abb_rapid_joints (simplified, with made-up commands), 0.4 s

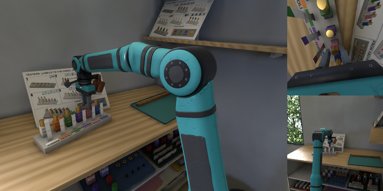R joints -29 14 88 0 78 86, 707 354 107, 0 1 -100, 84 54 0, 32. Camera -93 339 488, 86 -34 -38, -35 -94 5
MoveAbsJ [-28.6,14.0,88.2,0.3,77.5,86.2], v10, fine, tool0;
g_MoveTo 31.8;

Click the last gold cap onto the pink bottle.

MoveAbsJ [-28.9,10.9,84.0,0.0,84.8,86.5], v200, fine, tool0;
